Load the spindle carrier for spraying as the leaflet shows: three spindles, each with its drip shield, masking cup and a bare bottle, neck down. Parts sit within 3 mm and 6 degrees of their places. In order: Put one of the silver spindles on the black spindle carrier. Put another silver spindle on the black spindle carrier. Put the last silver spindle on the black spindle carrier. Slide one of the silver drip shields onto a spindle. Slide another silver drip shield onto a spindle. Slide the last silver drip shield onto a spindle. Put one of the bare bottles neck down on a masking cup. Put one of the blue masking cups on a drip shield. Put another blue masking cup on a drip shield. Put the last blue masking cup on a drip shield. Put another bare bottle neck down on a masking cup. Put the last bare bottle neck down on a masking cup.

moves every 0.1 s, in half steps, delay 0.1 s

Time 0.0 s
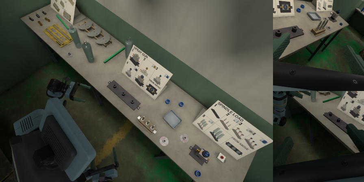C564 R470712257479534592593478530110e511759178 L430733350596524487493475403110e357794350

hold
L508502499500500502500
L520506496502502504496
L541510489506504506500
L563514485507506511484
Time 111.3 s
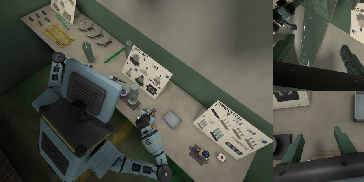C564 R546771334537573558584501446061e556741232 L490746373594503467533500594093e366730415

L485488517502504502500
L482490521504504502500
L480484526504504502500
L470464544508508503500
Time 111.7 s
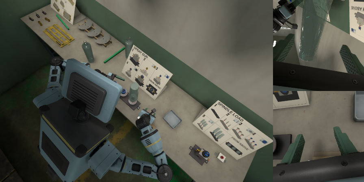C564 R546771334537573558584501446061e556741232 L486744377593506465535498593093e360743413

L461446559512512503503
L455436565516514501500
L455428565518516501504
L453422560518514499500
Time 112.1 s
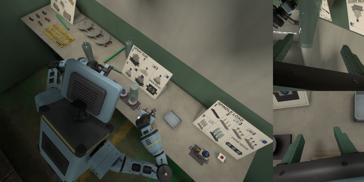C564 R546771334537573558584501446061e556741232 L478734388590512459542491590096e354747410

L453420556520512498500
L450418552522512496500
L448416548522512496503
L446416544523510494500
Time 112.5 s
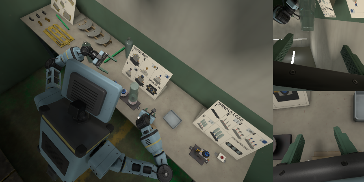C564 R546771334537573558584501446061e556741232 L467717401586518452551477583097e353742411

L445416538523510492500
L439416533525510490500
L435418531527508490503
L432422529527508488500
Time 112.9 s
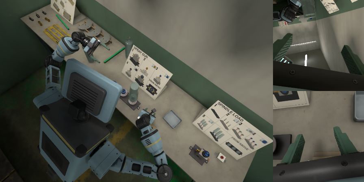C564 R546771334537573558584501446061e556741232 L454698409583522449555460573100e354734412

L428426528529508486500
L421432530529506484500
L417440532530506482503
L413458533531506482500
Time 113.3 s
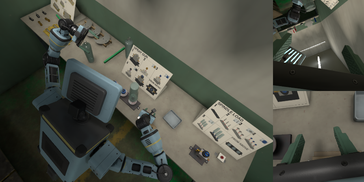C564 R546771334537573558584501446061e556741232 L438682416583525450554440559103e354727412

L411474537534506481500
L410496541536504479500
L412518543536504479500
L418540546536504479500
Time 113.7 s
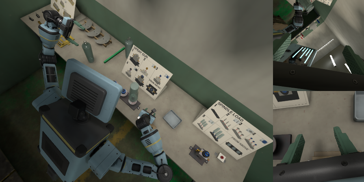C564 R546771334537573558584501446061e556741232 L418676424584525453546420539106e349725410

L426556546538502477503
L436572545542502475500
L444580544544500475500
L450588544544498475500
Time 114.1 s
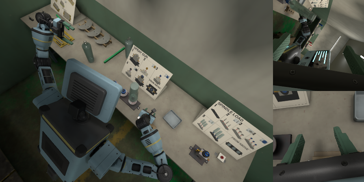C564 R546771334537573558584501446061e556741232 L401688433588524458531406512109e338730405

L454590543546498476500
L459592541548498478500
L465592541550496478500
L469592542552494478500e457460458
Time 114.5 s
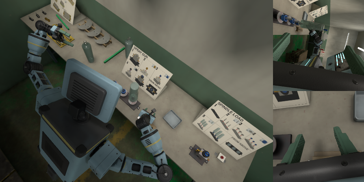C564 R546771334537573558584501446061e556741232 L391707443592520468514403478109e323731394

L471594542554492478500
L473596542558490479500
L477600542560488481500
L479600542564486483500
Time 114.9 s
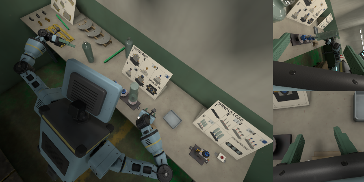C564 R546771334537573558584501446061e556741232 L385727452597515480501419442109e317725387

L483600543566484483500
L491600543569484485500
L501596542569482489500
L513580539561482491500
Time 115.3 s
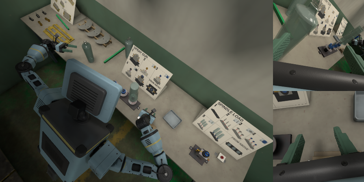C564 R546771334537573558584501446061e556741232 L381749461600508497501456410109e317728388

L524564532551484494500
L530546524538486497500
L531528517526490498500
L525514510514496499500
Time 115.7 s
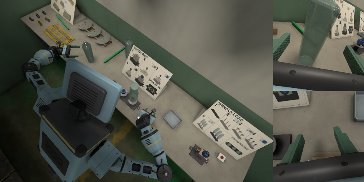C564 R546771334537573558584501446061e556741232 L385764469599502512512493401109e320735391

L520504506
L510500503502500500500
hold
hold
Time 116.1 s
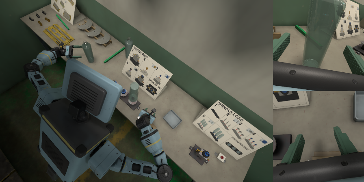C564 R546771334537573558584501446061e556741233 L389766470599501513513500401109e321737393

L506500498
L512498499500498500500
L524498500500498498500
L534498501
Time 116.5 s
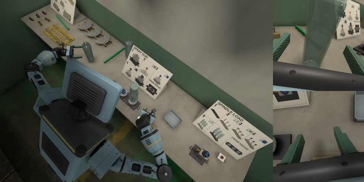C564 R546771334537573558584501446061e556741233 L391765470599500514514500401109e321736392

L544498504
L550498506
L552500506
L550500506500500500489
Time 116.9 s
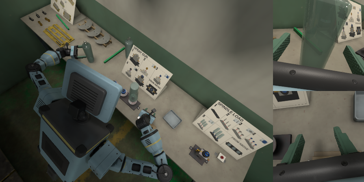C564 R546771334537573558584501446061e556741233 L401765471599500514514500401109e323739394

L544500505
L534502505500498500487
L522500504
L510500501500500500500
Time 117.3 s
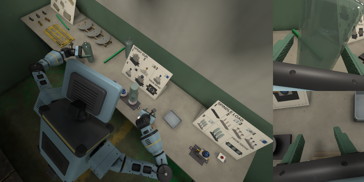C564 R546771334537573558584501446061e556741233 L410765472599500515515500401096e326742396

L504500500
hold
hold
L500500500500500500460
L500500500500500500460
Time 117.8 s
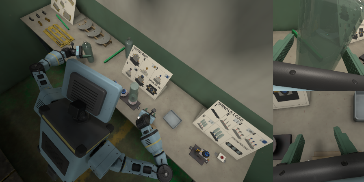C564 R546771334537573558584501446061e556741233 L411765472599500515515500401096e327742397

L500500500500500500460
L500500500500500500460
L500500500500500500490
L500500500500500500490
L500500500500500500490
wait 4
L500492500
L500484500
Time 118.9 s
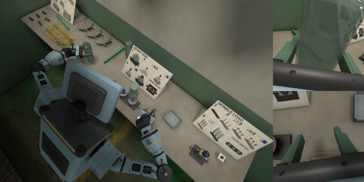C564 R546771334537573558584501446061e556741233 L411765472599500515515500401072e327742397

L504464498508504503500
L513446493518508503500
L531434486532512507500
L550432480546516508500
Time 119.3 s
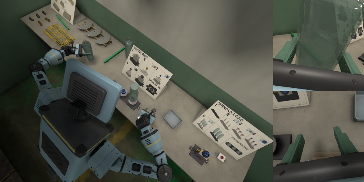C564 R546771334537573558584501446061e556741233 L412759472599501512512506401072e327741397

L569436469557520509500
L578446456564524507500e527500518
L581454444566524503500e525494518
L579456434566522501500e519494514
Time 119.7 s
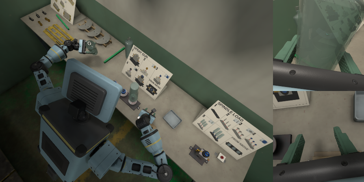C564 R546771334537573558584501446061e556741233 L426746465600506499496546411072e331741400

L572456424566520499500
L561454419567518495500
L555454414569518493500
L551456410569518491500
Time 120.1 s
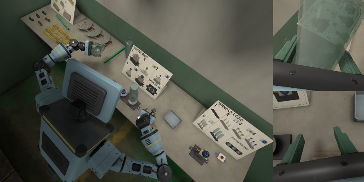C564 R546771334537573558584501446061e556741233 L442737450599510487485583447072e334740402

L550458408567516489500
L550460408567514487500
L550464406567512485500
L552468406570510483500
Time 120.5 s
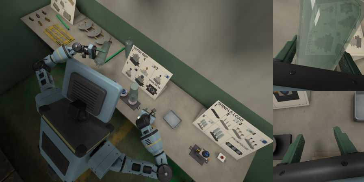C564 R546771334537573558584501446061e556741233 L454728430598512482488599498072e335739403

L554476406570508483500e519496512
L555480410568506483500e531492517
L557488414566504483500e537492519
L557494420561502485500e540488521
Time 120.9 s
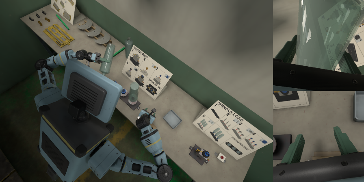C564 R546771334537573558584501446061e556741233 L466723410598510482501587550072e339739405

L549496436553500486500e539478519
L538500451543500489500
L533502461537500491500e535504515
L533506463533498493500e547526514
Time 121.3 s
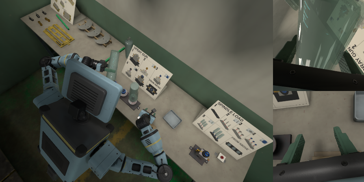C564 R546771334537573558584501446061e556741233 L477722395599507484509558581072e347735410

L541510459539496491500e559550515
L552514456549494488500e577568512
L558522456553494486500e586570507
L555524466547494488500
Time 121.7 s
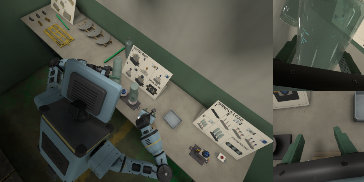C564 R546771334537573557584501446061e556741233 L486725386599505488510530595072e361745413

L546526476537494491500
L531522486523496494500
L519514493510498497500
hold
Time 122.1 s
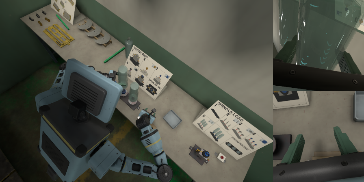C564 R546771334537573558584501446061e556741233 L496730380600500493507502600072e374756412

hold
L498500500
hold
L498504502
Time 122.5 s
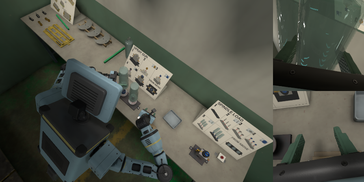C564 R546771334537573558584501446061e556741233 L497731380600500493507500600072e375757412

L496506502
L494506502
L494506502e494518494
L498508500
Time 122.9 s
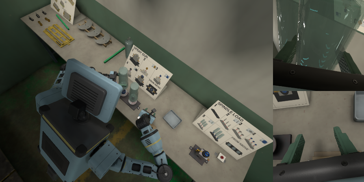C564 R546771334537573558584501446061e556741233 L496733381600500493507500600072e374758412

L500510500
L500510500
L500508500
L500508498
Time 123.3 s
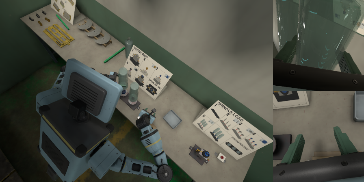C564 R546771334537573558584501446061e556741233 L496735381600500493507500600072e373761410

L500510498
L500510500e501520492
L500508500
L500510500
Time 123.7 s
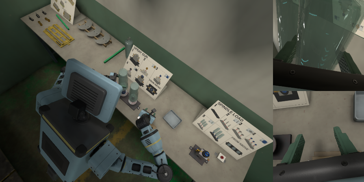C564 R546771334537573558584501446061e556741233 L496738381600500493507500600072e373764409

L498508498e501518492
L498508500e499518492
L500508500e498510494
L500510500e498506496
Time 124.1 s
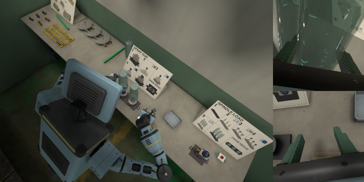C564 R546771334537573558584501446061e556741233 L496740381600500493507501600072e373768408

L500510500e498506498
L500510500e496506498
L500508500e496504498
L498510500e496504498
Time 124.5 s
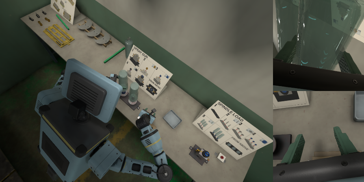C564 R546771334537573558584501446061e556741233 L496743381600500493507501600072e372769407

L500510500e496506498
L500510500e498510496
L500508500
L500510500
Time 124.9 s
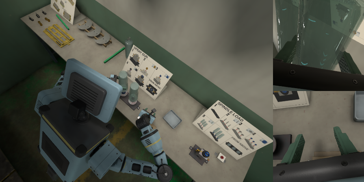C564 R546771334537573558584501446061e556741233 L496745381600500493507501600072e372771406

L498508498e499516490
L498510498e499518488
L500508500e499512492
L500508500e498506496
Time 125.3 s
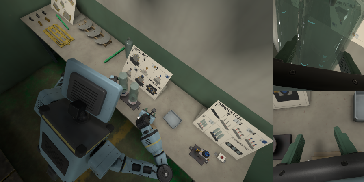C564 R546771334537573558584501446061e556741232 L496748381600500493507500600072e371774404

L500508500e498504498
L500510500e496504498
L500510500e496506498
L500512500e496506498
